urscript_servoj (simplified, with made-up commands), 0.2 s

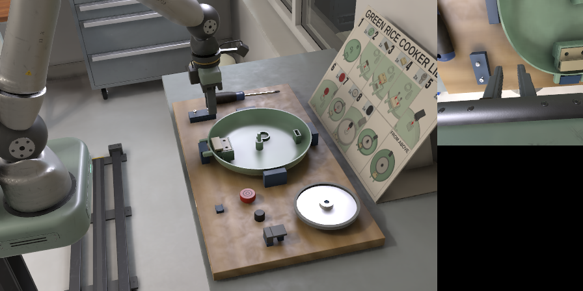R joints -15 18 3 114 -1 47 17, 464 135 97, 0 0 -100, 3 -100 0, 22. Torso joints 486. Camera 349 -932 778, 9 79 -60, 98 -17 -7
servoj([-0.2686, 0.3174, 0.0487, 1.9955, -0.0253, 0.8281, 0.3020])
rq_move(204)
set_torso([0.486])

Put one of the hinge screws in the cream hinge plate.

servoj([-0.3383, 0.3633, 0.0668, 1.9483, -0.0336, 0.8277, 0.3929])
